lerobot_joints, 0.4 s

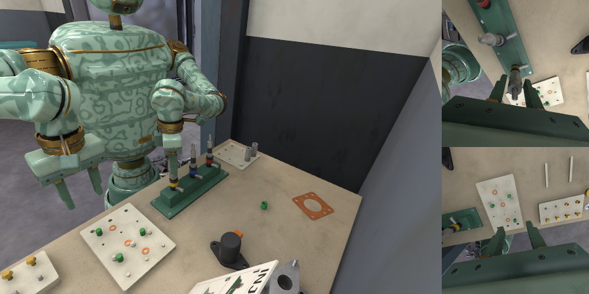R joints 114 67 -103 117 -118 108 -166, 429 -320 207, 0 0 -100, 1 -100 0, 45. L joints 72 -5 -65 88 122 -149 -164, 420 -78 151, -1 -1 -100, 81 -59 0, 36. Torso joints 306. Base. Camera 843 -406 543, -52 68 -52, 77 63 6
{"right_j1.pos": 114.2, "right_j2.pos": 66.9, "right_j3.pos": -103.0, "right_j4.pos": 116.6, "right_j5.pos": -118.2, "right_j6.pos": 107.7, "right_j7.pos": -165.8, "right_grip.pos": 41, "left_j1.pos": 71.9, "left_j2.pos": -5.3, "left_j3.pos": -65.2, "left_j4.pos": 88.1, "left_j5.pos": 121.7, "left_j6.pos": -149.1, "left_j7.pos": -164.0, "left_grip.pos": 33, "t1.pos": 305.8, "forward.pos": 0.0, "left.pos": 0.0, "turn_left.pos": 0.0}

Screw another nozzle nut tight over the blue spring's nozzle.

{"right_j1.pos": 114.2, "right_j2.pos": 66.9, "right_j3.pos": -103.0, "right_j4.pos": 116.7, "right_j5.pos": -118.2, "right_j6.pos": 107.7, "right_j7.pos": -165.8, "right_grip.pos": 41, "left_j1.pos": 78.1, "left_j2.pos": -4.0, "left_j3.pos": -69.2, "left_j4.pos": 88.2, "left_j5.pos": 124.0, "left_j6.pos": -142.6, "left_j7.pos": -147.9, "left_grip.pos": 33, "t1.pos": 305.9, "forward.pos": 0.0, "left.pos": 0.0, "turn_left.pos": 0.0}
